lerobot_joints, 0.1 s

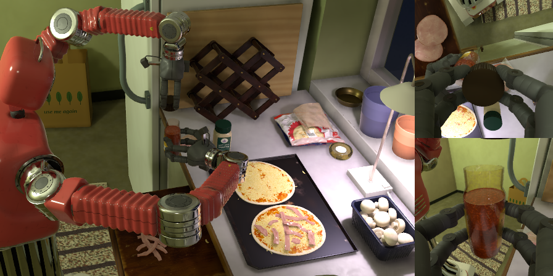R joints 125 60 -124 99 7 69 168, 483 -157 991, -24 96 -14, 97 24 -1, 42, tips 18 -28 146, 18 30 146, -18 29 146, -18 -26 146. L joints 148 -11 -114 52 -32 98 113, 496 -109 1104, -6 -1 -100, 54 84 -4, 29, tips 20 21 145, 18 -24 145, -18 -24 146, -18 23 146. Torso joints 270. Camera -216 -1250 1966, 48 64 -59, 82 -57 5
{"right_j1.pos": 125.3, "right_j2.pos": 60.0, "right_j3.pos": -124.2, "right_j4.pos": 98.9, "right_j5.pos": 6.8, "right_j6.pos": 68.6, "right_j7.pos": 168.1, "right_grip.pos": 33, "right_thumb_x.pos": 18.4, "right_thumb_y.pos": -27.6, "right_thumb_z.pos": 145.9, "right_index_x.pos": 18.4, "right_index_y.pos": 30.0, "right_index_z.pos": 146.0, "right_middle_x.pos": -18.4, "right_middle_y.pos": 28.5, "right_middle_z.pos": 146.0, "right_ring_x.pos": -18.4, "right_ring_y.pos": -26.2, "right_ring_z.pos": 145.9, "left_j1.pos": 147.9, "left_j2.pos": -10.7, "left_j3.pos": -114.2, "left_j4.pos": 52.2, "left_j5.pos": -32.0, "left_j6.pos": 98.3, "left_j7.pos": 113.3, "left_grip.pos": 23, "left_thumb_x.pos": 19.7, "left_thumb_y.pos": 21.2, "left_thumb_z.pos": 145.3, "left_index_x.pos": 18.4, "left_index_y.pos": -23.8, "left_index_z.pos": 145.4, "left_middle_x.pos": -18.4, "left_middle_y.pos": -24.5, "left_middle_z.pos": 145.7, "left_ring_x.pos": -18.4, "left_ring_y.pos": 23.3, "left_ring_z.pos": 145.5, "t1.pos": 269.6}

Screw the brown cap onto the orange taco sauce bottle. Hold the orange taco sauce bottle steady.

{"right_j1.pos": 124.7, "right_j2.pos": 58.1, "right_j3.pos": -123.3, "right_j4.pos": 100.7, "right_j5.pos": 7.5, "right_j6.pos": 67.3, "right_j7.pos": 167.6, "right_grip.pos": 21, "right_thumb_x.pos": 18.4, "right_thumb_y.pos": 7.4, "right_thumb_z.pos": 129.2, "right_index_x.pos": 18.4, "right_index_y.pos": -19.9, "right_index_z.pos": 119.5, "right_middle_x.pos": -18.4, "right_middle_y.pos": -20.1, "right_middle_z.pos": 118.9, "right_ring_x.pos": -18.4, "right_ring_y.pos": 19.5, "right_ring_z.pos": 120.0, "left_j1.pos": 152.1, "left_j2.pos": -11.7, "left_j3.pos": -118.7, "left_j4.pos": 54.9, "left_j5.pos": -24.5, "left_j6.pos": 97.1, "left_j7.pos": 135.8, "left_grip.pos": 11, "left_thumb_x.pos": 18.3, "left_thumb_y.pos": -10.5, "left_thumb_z.pos": 128.9, "left_index_x.pos": 20.4, "left_index_y.pos": 22.1, "left_index_z.pos": 118.4, "left_middle_x.pos": -16.4, "left_middle_y.pos": 22.6, "left_middle_z.pos": 117.7, "left_ring_x.pos": -16.4, "left_ring_y.pos": -22.7, "left_ring_z.pos": 117.5, "t1.pos": 270.2}
